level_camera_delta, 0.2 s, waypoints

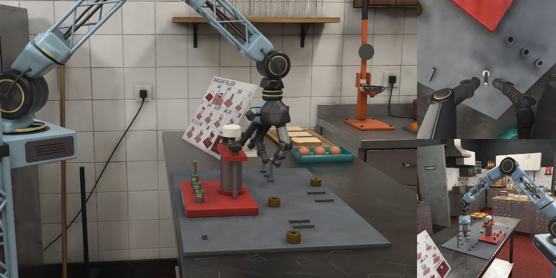R 187 378 1578, 0 100 0, -60 0 80, 26, tips 0 -26 176, 30 125 157, 0 23 178, -30 125 157. Base. Camera 465, 0 20 98, 100 0 0

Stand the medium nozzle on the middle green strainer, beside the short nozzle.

R500524500500500500499t500500500i500499500m500499500r500500500 B500500500
